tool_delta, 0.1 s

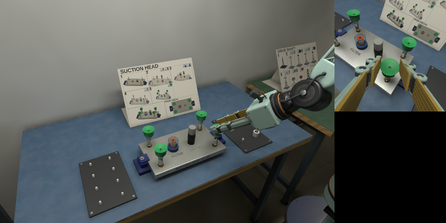R 219 547 689, -60 68 43, 59 0 81, 48. Base. Camera 707, 0 57 82, 100 -1 0

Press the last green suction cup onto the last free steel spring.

R496500504500500500486 B500500500
